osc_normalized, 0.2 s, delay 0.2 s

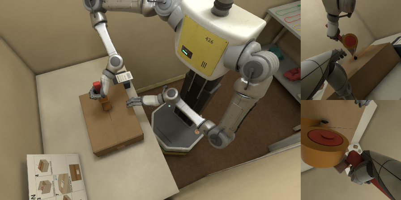R 591 -284 1107, 88 -43 -20, 29 83 -48, 0, tips 23 67 113, 22 44 80, 6 38 77, -10 33 72. L 369 -130 919, 41 -28 -86, -71 49 -50, 104, tips 6 39 115, 25 -142 112, 6 -143 112, -12 -143 108. Base. Camera 669 271 1886, -34 -35 -87, -74 67 2

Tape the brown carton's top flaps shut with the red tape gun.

[0.062, 0.167, -0.006, 0.000, -0.016, -0.003, 1.00, 0.000, 0.000, 0.000, 0.000, 0.000, 0.000, 0.000, 0.000, 0.000, 0.000, 0.000, 0.000, 0.000, 0.000, 0.000, 0.000, 0.000, 0.000, -1.00, 0.000, 0.000, 0.000, 0.000, 0.000, 0.000, 0.000, 0.000, 0.000, 0.000, 0.000, 0.000, 0.000, 0.000, 0.000]
